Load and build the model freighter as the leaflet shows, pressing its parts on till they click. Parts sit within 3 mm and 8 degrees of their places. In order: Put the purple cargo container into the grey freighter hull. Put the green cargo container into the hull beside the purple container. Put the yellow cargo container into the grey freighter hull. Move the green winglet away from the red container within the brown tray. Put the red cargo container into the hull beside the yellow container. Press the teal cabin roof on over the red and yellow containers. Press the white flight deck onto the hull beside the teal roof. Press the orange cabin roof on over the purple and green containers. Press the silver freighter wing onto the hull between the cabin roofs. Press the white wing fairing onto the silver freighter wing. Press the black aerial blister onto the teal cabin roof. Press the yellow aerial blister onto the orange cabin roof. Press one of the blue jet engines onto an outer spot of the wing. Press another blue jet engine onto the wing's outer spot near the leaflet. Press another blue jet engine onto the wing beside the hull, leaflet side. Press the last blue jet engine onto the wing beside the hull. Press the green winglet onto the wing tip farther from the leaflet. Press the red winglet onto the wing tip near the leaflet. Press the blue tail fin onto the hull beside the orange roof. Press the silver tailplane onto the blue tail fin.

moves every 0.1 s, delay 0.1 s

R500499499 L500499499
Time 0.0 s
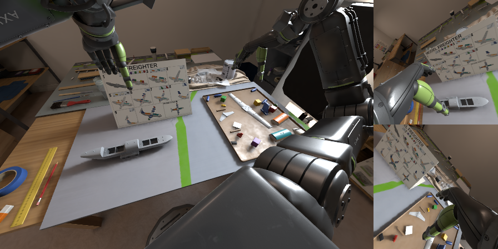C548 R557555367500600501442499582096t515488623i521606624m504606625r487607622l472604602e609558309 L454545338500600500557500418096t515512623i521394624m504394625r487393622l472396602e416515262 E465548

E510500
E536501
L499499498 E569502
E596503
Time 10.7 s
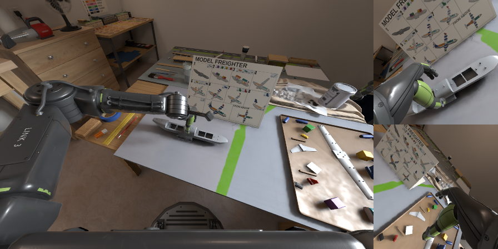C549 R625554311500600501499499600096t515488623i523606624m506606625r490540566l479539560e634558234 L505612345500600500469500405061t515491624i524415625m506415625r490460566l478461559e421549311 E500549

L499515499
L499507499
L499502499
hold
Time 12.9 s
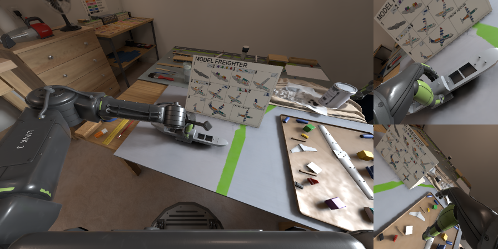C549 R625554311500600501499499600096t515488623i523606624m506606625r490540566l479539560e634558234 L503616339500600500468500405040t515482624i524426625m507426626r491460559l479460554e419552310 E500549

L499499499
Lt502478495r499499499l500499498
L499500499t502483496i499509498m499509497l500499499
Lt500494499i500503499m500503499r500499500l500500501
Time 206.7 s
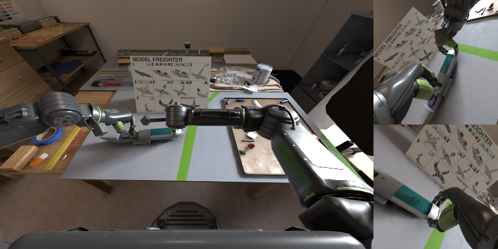C549 R486615343498600502489498599037t515520624i524573626m506571625r490543556l478541551e567569313 L445598324501600500446500416000t515459624i524451625m506450625r490459561l479460555e370549257 E500549

R501501500
R501501500
R501500499
R501501498
hold
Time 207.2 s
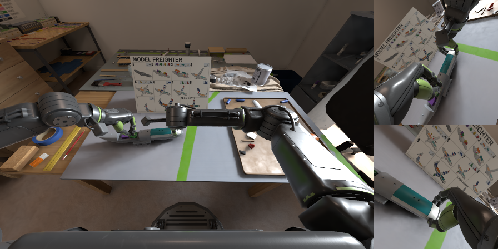C549 R486616343498600502489498599037t515520624i524573626m506571625r490543556l478541551e567569313 L445598324501600500446500416000t515459624i524451625m506450625r490459561l479460555e370549258 E500549

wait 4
Rt503530492i498484496m500486495
Rt503535489i498481495m500484494
R501502499t504536488i498479494m499482493
R501504499
R501507499i497480494
R501509499
R501511499
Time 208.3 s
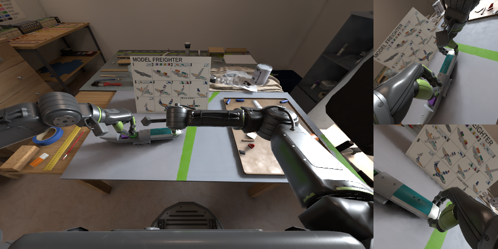C549 R486616343498600503489497599036t514520624i523572625m506571625r490543556l478541551e567570313 L445598324501600500446501416000t515459624i524451625m506450625r490459561l479460555e370549258 E500549

R501513499
R502514499
R502516498499500499500
hold
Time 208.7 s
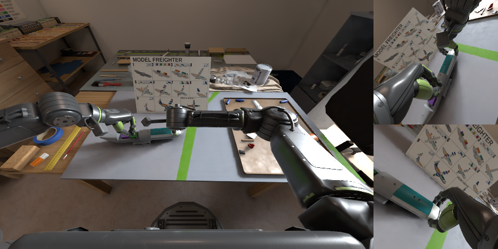C549 R485617344498600503489497599037t514519624i523572625m506570624r490543556l478541551e566571313 L445598324501600500446501416000t515459624i524451625m506450625r490459561l479460555e370549258 E500549

hold
R502511498
R502506498
R502502499
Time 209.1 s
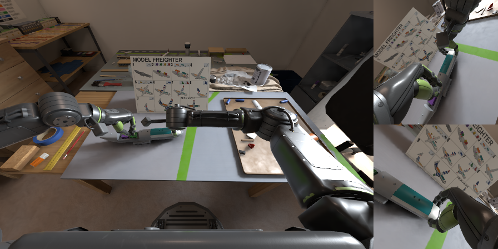C549 R486617344498600503489497599037t514520624i523572625m506570624r490543556l478541551e566570313 L445598324501600500446501416000t515459624i524451625m506450625r490459561l479460555e370549258 E500549

R501498499e499496501
R501497498e499496501
R501496498e500496501
R501495499e499497501
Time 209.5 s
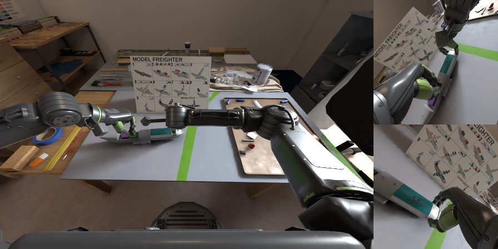C549 R486616343499600502489498599036t514520624i523572625m506570625r490543556l478541551e566569312 L445598324501600500446500416000t515459624i524451625m506450625r490459561l479460555e371549257 E500549

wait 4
Rt504537487i499481495
hold
hold
R501500499
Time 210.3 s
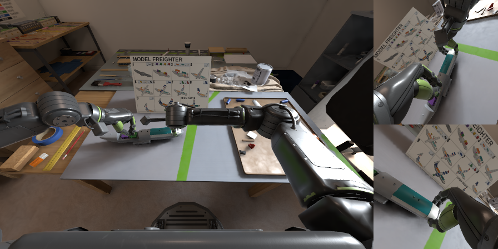C549 R486615343499600502489498599036t514520624i524572625m506570625r490543556l478541551e566568313 L445597324501600500446500416000t515459624i524451625m506450625r490459561l479460555e371549257 E500549

R501502499t502528492i498485496m499487495
Rt501510499i499495499m500495499
Rt500499500i500501500m500501500
Rt500497500i500503500m500503500
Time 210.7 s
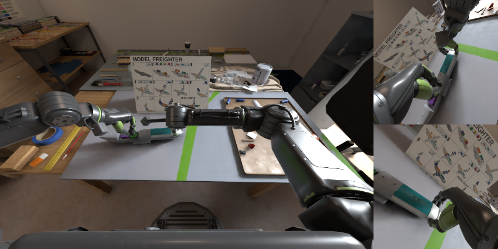C549 R486616343499600502489498599037t514519624i524572625m506571625r490543556l478541551e567569313 L445597324501600500446500416000t515459624i524451625m506450625r490459561l479460555e370549257 E500549

Rt500496500i500505500m500505500
Rt501492500i500509500m500509500r500500503l500500503
Rt501495500i500506500m500507500r500499504l500499503
Rt501498500r500498507l501498506
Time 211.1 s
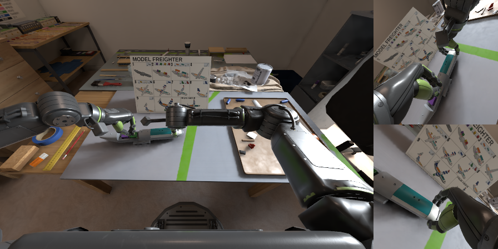C549 R486616343499600502489498599049t514514624i524578626m506577625r490543557l478541552e567569313 L445597324501600500446500416000t515459624i524451625m506450625r490459561l479460555e370549257 E500549

R501498499t500501500
R501491499i500499500r500501503l500500503
R501483499r500500502l500500502
R501473499r500500502
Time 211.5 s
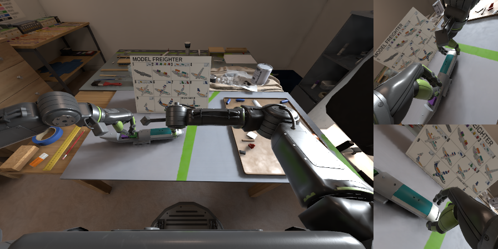C549 R486614343499600502489498599054t515512624i524581626m506581625r490541564l479539558e567568313 L445597324501600500446500416000t515459624i524451625m506450625r490459561l479460555e370549257 E500549

R501466500
R501468500r500499501l501500501
R501476499
R500487499
